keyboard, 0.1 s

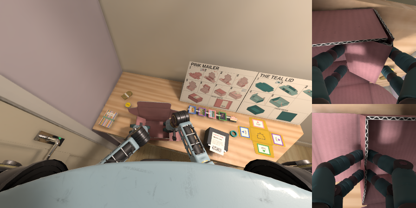R 83 726 234, -15 99 8, -99 -15 1, 0, tips 19 -6 128, 19 7 129, -19 7 130, -19 -6 130. L -103 705 226, -16 88 44, -98 -19 3, 57, tips 19 37 131, 19 -36 131, -19 -36 131, -19 36 131. Base. Head 0 60. Camera 774, 0 87 50, 100 0 0

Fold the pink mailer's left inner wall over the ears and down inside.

L> x1
